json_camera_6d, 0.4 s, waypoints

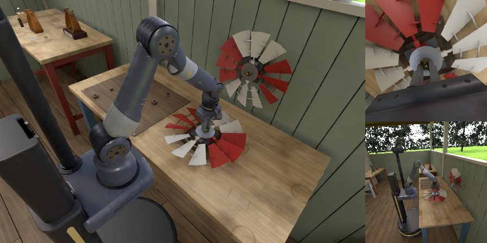R 110 26 1007, -4 73 68, -79 39 -47, 17. Base. Camera 779, 4 -73 -68
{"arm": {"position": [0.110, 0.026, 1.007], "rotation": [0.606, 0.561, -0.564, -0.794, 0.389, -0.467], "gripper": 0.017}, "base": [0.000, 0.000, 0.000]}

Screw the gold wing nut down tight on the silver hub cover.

{"arm": {"position": [0.109, 0.027, 1.007], "rotation": [-0.296, 0.641, -0.708, -0.954, -0.230, 0.190], "gripper": 0.000}, "base": [0.000, 0.000, 0.000]}
